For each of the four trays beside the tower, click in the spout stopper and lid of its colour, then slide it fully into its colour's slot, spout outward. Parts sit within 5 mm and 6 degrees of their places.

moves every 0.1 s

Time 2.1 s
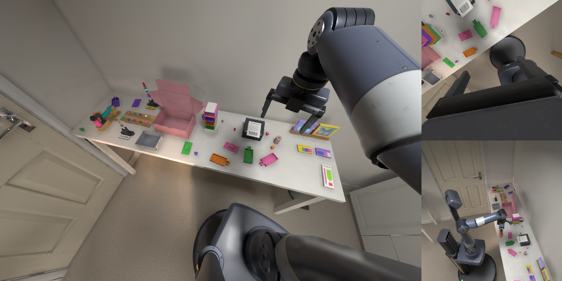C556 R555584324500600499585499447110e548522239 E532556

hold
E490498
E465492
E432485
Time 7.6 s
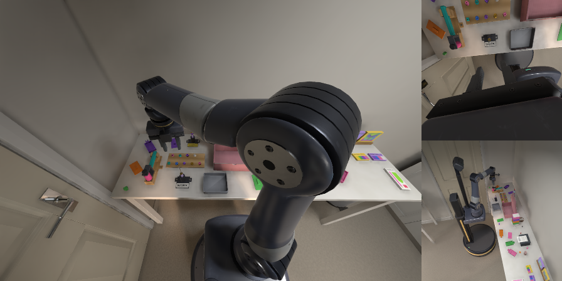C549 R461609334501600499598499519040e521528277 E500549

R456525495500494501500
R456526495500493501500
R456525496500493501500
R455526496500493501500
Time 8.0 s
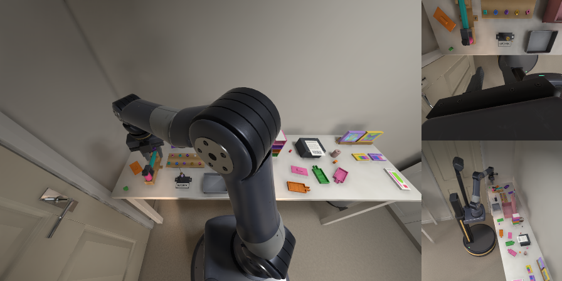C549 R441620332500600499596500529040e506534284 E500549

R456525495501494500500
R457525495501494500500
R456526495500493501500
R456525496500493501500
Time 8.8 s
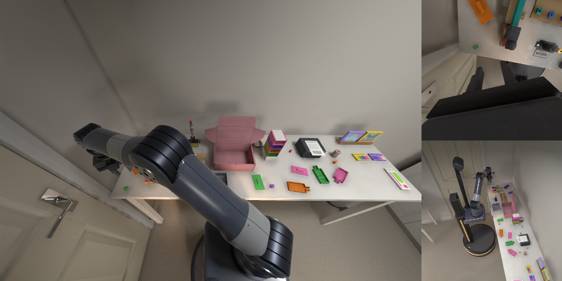C549 R402644328501600500588500547040e474559292 E500549

R463534496500495501500
R470538496500495501500
R479542498
R488542499501498500500
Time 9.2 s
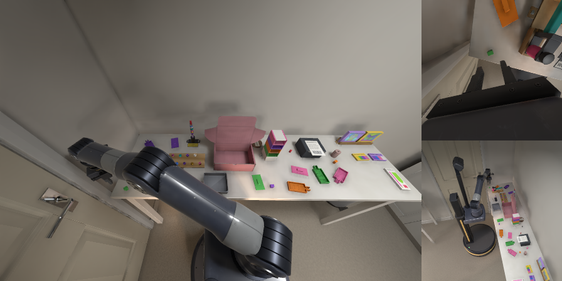C549 R388661326500600499585500553040e463578294 E500549

R494534499
R497524499
R499511500500500501500
hold
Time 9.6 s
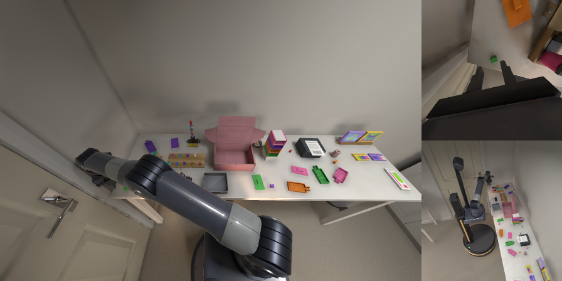C549 R386673326500600500584500554040e460585294 E500549

R501499500
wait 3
R501498499
hold
hold
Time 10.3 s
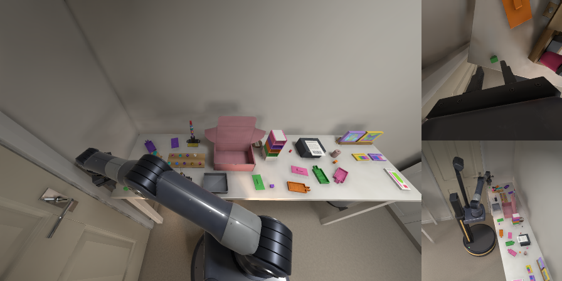C549 R386672326500600500584500554040e460585294 E500549

hold
R504508501500496500500
R506517501500493500500
R505522501500495500500
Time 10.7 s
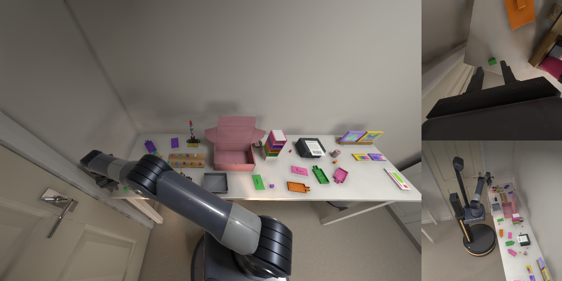C549 R387677327500600500581500559040e459586295 E500549

R502522500
R501518500500499500500
R501512500
R501505500
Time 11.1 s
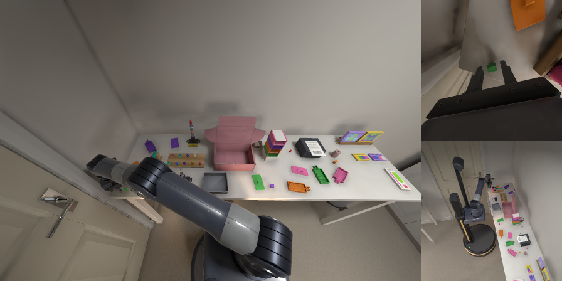C549 R387685327500600500580500560040e458590296 E500549

hold
R501499499
R501499499500500501460
hold
R501499500
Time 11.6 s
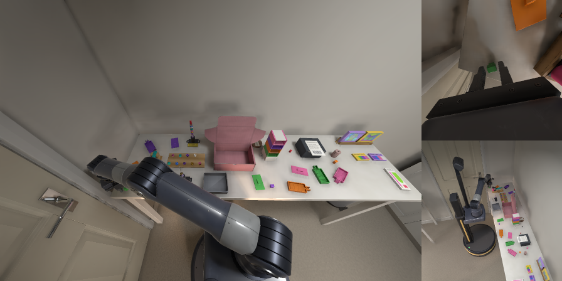C549 R387685327500600500580500560027e458590296 E500549

hold
hold
hold
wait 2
R503486499500501500500
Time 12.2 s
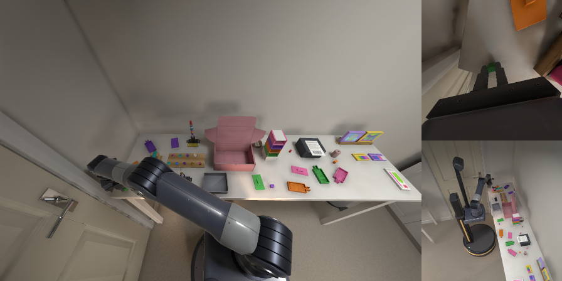C549 R387685327500600500580500560019e458590296 E500549

R506471499500502499500
R514459499500505500500
R523453498500509500500
R529450497500511500500
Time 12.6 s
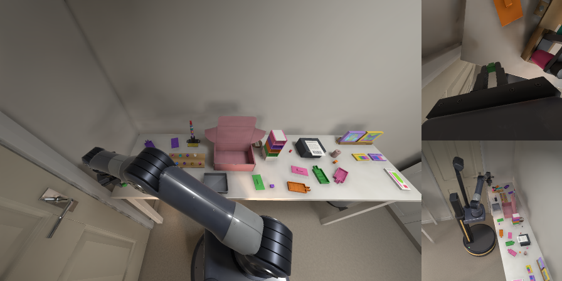C549 R393669326500600500585500553019e464575294 E500549

R532453496500512499500
R538458496500515499500
R544465497500518500500
R550475497500520500500
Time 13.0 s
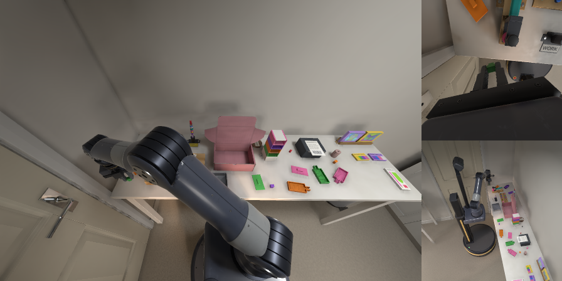C549 R409650325500600501594500533019e478554290 E500549

R555483496499522500500
R557490496499522499500
R558493497500523499500
R557495498500523500500
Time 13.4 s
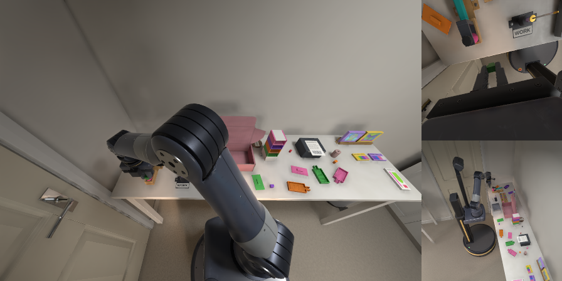C549 R436645323500600500600500495019e499537285 E500549

R558495498500523500500
R559495498500523499500
R558496499500523499500
R557497500499523500500
